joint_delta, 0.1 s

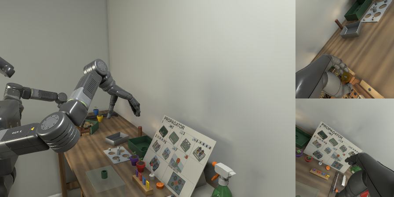R joints 108 34 -70 91 -105 96 -132, 524 -141 383, 0 0 -100, 100 9 0, 96, tips 15 -12 123, 21 106 124, 4 106 125, -13 107 122, -28 104 102. L joints 60 103 -78 84 127 -44 -48, 334 626 84, -1 0 -100, -97 22 1, 30, tips 16 -24 124, 24 -69 125, 6 -70 125, -10 -41 57, -22 -41 51. Torso joints 311. Base. Camera 343 -1152 713, 27 93 -25, 96 -28 -1

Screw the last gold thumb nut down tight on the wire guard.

Rt500500500 L413537549586350621805506t500503500i499496500m500498500r500500506l501501503 B500500500
